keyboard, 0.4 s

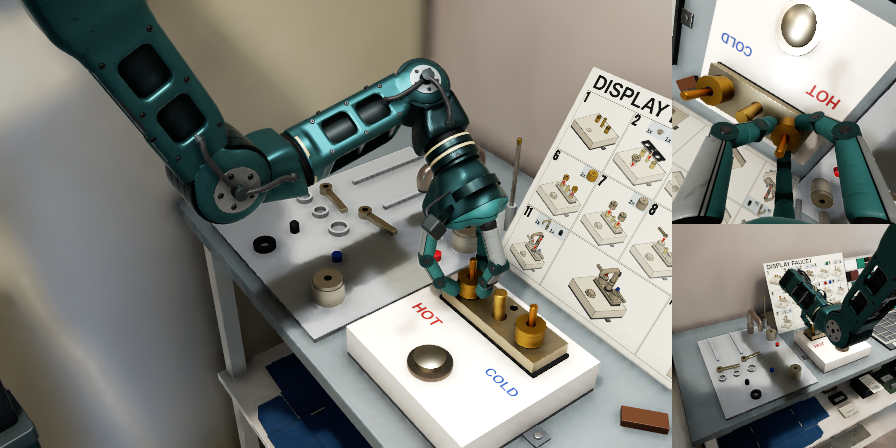R 146 609 697, 13 97 -20, -50 24 83, 28, tips 0 -18 151, 20 12 152, -21 12 152. Base. Camera 693, -2 59 80, 100 4 0

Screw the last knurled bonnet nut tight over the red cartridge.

> e6 x15
